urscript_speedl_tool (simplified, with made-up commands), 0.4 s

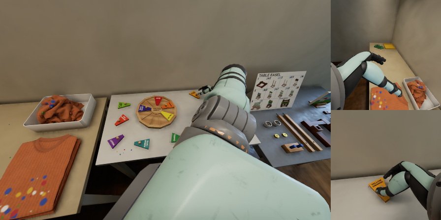R 289 576 648, -75 63 19, 25 1 97, 20, tips 13 17 105, 13 62 106, 5 36 62. L -504 74 -9, -17 61 77, 97 -5 26, 81, tips 13 10 103, 18 -89 104, 3 -89 105. Base. Head -54 50. Camera 633, 3 78 62, 100 -4 0

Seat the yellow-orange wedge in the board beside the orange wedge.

right: speedl(in_tool([-0.031, 0.009, 0.011, 0.07, -0.02, -0.06]), a=5)
right: rq_move(194)
right: set_thumb([0.000, 0.000, 0.000])
right: set_index([0.000, 0.000, 0.000])
right: set_middle([0.000, 0.000, 0.000])
left: speedl(in_tool([0.000, 0.000, 0.000, 0.00, 0.00, 0.00]), a=5)
left: rq_move(0)
left: set_thumb([0.000, 0.000, 0.000])
left: set_index([0.000, 0.000, 0.000])
left: set_middle([0.000, 0.000, 0.000])
set_base([0.000, 0.000, 0.000])
set_head([0.00, 0.00])
